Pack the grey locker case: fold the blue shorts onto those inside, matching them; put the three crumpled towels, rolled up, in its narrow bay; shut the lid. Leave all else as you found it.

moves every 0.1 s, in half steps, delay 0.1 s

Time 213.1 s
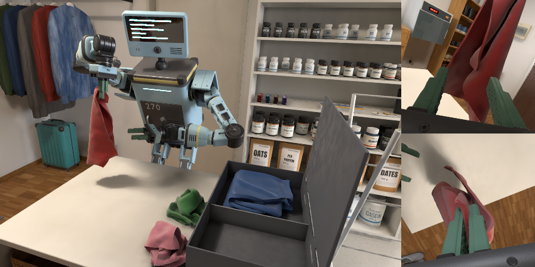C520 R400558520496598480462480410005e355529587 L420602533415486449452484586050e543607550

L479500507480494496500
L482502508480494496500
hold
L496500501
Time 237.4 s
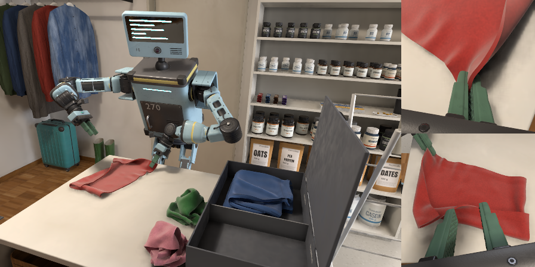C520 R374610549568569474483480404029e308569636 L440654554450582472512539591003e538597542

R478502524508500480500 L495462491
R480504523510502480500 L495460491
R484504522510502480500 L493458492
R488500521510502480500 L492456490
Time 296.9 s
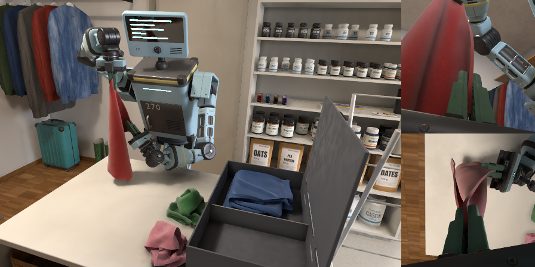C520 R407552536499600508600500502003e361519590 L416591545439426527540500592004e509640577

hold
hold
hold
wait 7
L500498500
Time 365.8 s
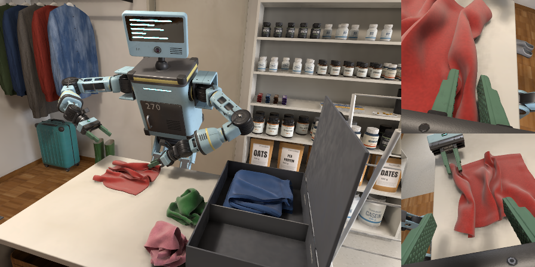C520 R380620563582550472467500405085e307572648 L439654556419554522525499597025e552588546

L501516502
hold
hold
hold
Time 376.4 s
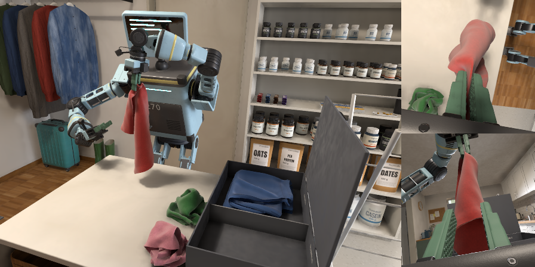C520 R389597553573443463455500411032e316601638 L430552532487599505542501591006e509520544

L498498501500528500500
R497498499500500500503 L498498501497528499500
L498500501497530499500
L500500500500530500500
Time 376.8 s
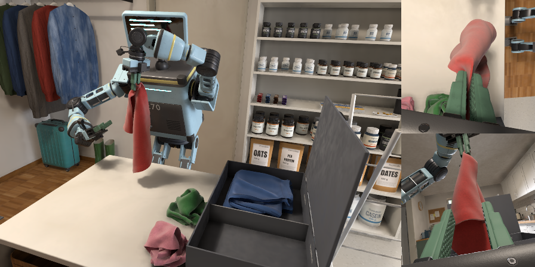C520 R389596553573443463455500411036e315601639 L429552532489599507560501580006e508521544

R498498501 L500500500500532500500
R498498501501500502504 L501498502500532500500
L501500502500532500500
L500500500498534501500
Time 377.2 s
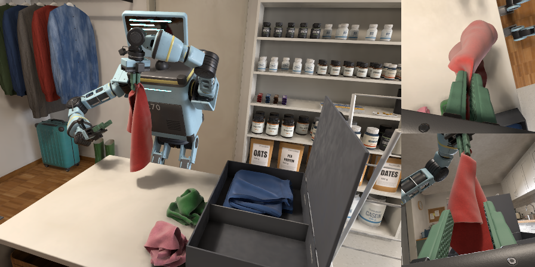C520 R389596553574444463455500411040e315600639 L429552532491599510577501564006e506522543

R500498500500498500500 L500500500497536499500
R498498501500498500503 L500498500497536499500
R497498499 L500498500500536500500
L500498500500536500500e495496504
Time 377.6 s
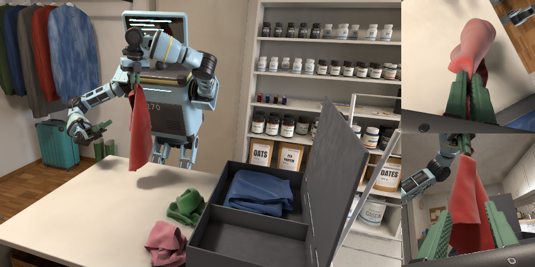C520 R388596553574444464456500410043e315600639 L429551532494599511591501541006e504524542

R498498501 L500500500498536501500
R498498501500500500504 L500498500498538501500e494490506
R498500501 L500500500499538498500e492488509
R497498499501500502500 L500498500498538501500e493482511
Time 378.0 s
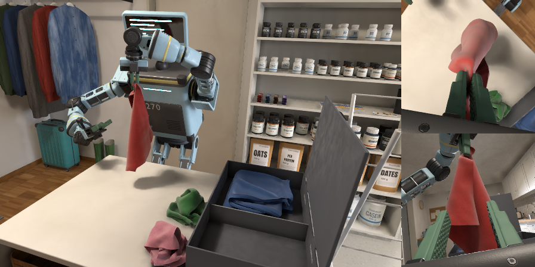C520 R388595553574444464456500410047e315600639 L430551532497599512599501514006e502523542

L500498500498538501500
R500498500500498500504 L500498500498536501500
R498498501 L500500500498536501500e492500501
L499500498499536498500e494494506
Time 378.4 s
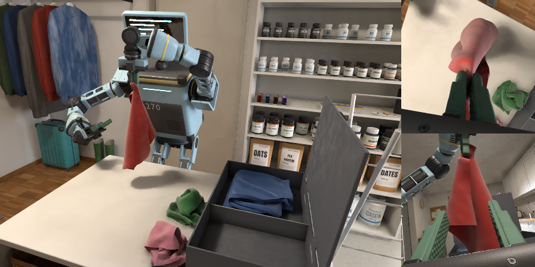C520 R388595553575444464457500410051e315599639 L429551532500599511599502486006e501522544

L500498500499536498500
R498498501501500502504 L500498500498534501500e496492506
L499502498498532501500
L500498500498532501500e496492506
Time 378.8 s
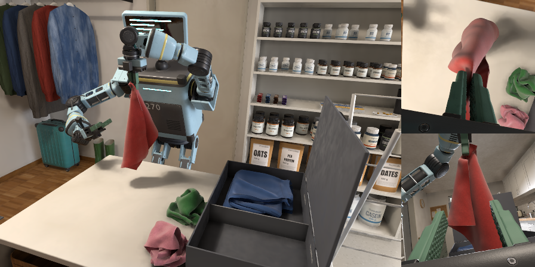C520 R387595553575445464457500410055e315599639 L429551532503599510592501461006e499520544

L500498500500532500500
R497498499 L500498500500530500500
L499500498498528501500
R498498501500498500504 L500500500498528501500
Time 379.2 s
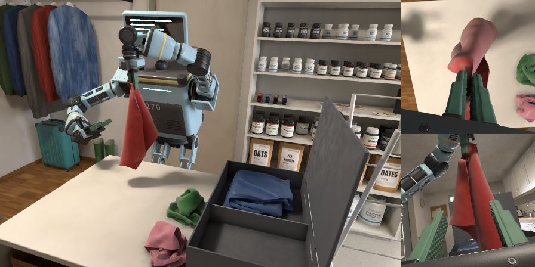C520 R387594553575445464457500410055e314599639 L429551532506599509581501441006e498520545

L500500500499528498500
R498500501500500500503 L500500500499528498500e494500502
L500498500498528501500
R500498500501500502500 L500498500498524501500
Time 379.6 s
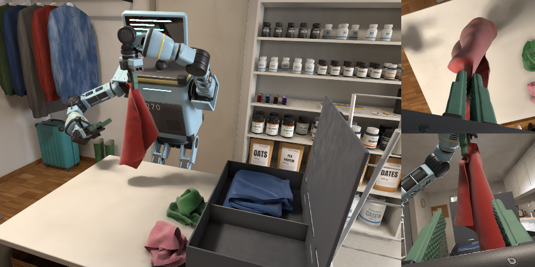C520 R387594553576445465457500409060e314598639 L429551532508599507566500425006e497521545

L499500498500516500500
L499500498
hold
hold
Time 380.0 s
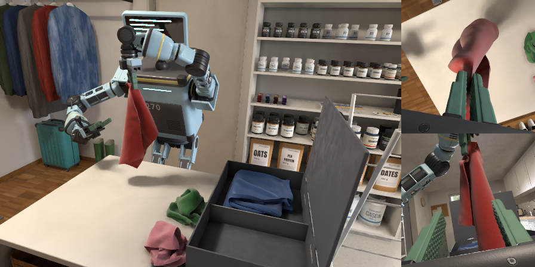C520 R387594553576446464458500409060e314598639 L429550532508599506559500419006e496521545

hold
hold
hold
hold
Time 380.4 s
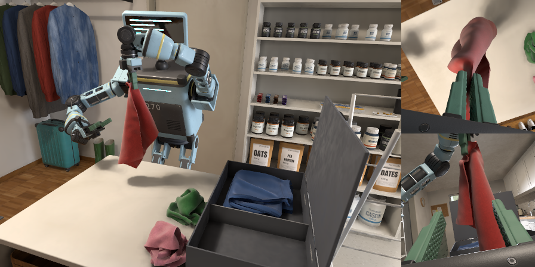C520 R387594553576446464458500409060e314598639 L429550532508599506559500419006e496521545

hold
hold
hold
hold
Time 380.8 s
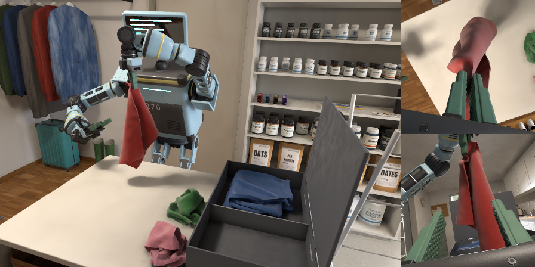C520 R387594553576446464458500409060e314598639 L429550532508599506559500419006e496521545

hold
hold
hold
hold
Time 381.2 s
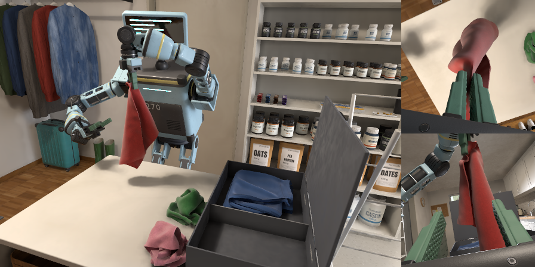C520 R387594553576446464458500409060e314598639 L429550532508599506559500419006e496521545

hold
hold
hold
hold
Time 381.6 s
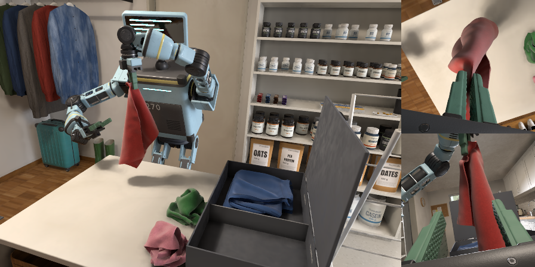C520 R387594553576446464458500409060e314598639 L429550532508599506559500419006e496521545

hold
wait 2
R504502492499494498497 L500500500500502500500
R510506484499488498500 L500500500500506500500
R513506481499484498500 L502500499500508500500
